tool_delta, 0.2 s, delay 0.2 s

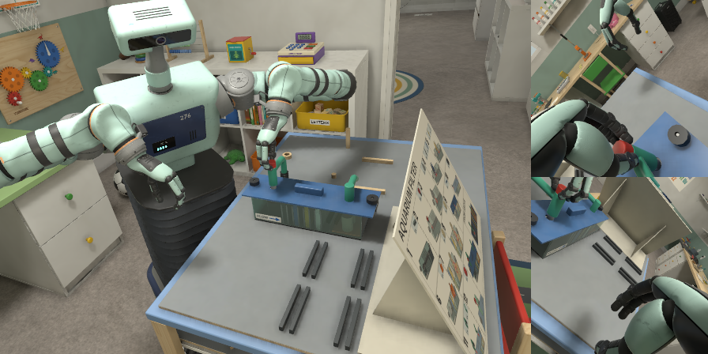R -259 443 661, -1 100 0, 88 1 -47, 37, tips 12 14 104, 20 64 105, 5 64 105. L -42 451 792, -1 100 -4, 42 4 91, 11, tips 13 -26 104, 20 -48 105, 4 -52 105. Base. Camera 1364, -6 52 85, 99 11 0

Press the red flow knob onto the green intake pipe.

R500500500500500500499t500500500i500500500m500501500 L502501503500498504489t502479492i498509496m500511495 B500500500
